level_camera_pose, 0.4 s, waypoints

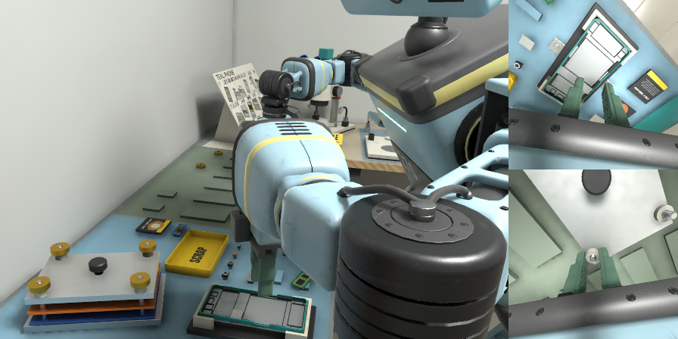R 64 379 1113, 0 100 0, -52 0 -86, 18. L 24 371 529, 1 100 0, 27 0 -96, 27. Base. Camera 1221, 1 35 94, 100 -3 0
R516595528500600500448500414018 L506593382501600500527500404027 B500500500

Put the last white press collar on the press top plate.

R516597528500600500448500414013
